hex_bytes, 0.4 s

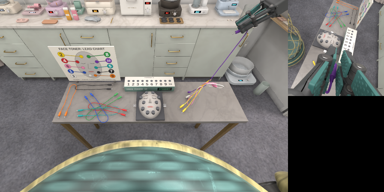R 411 276 574, -70 71 -4, -6 -1 100, 11. Base. Camera 808, 0 80 60, 100 0 0

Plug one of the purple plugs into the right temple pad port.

AF77484FB9A473C642F32800800800
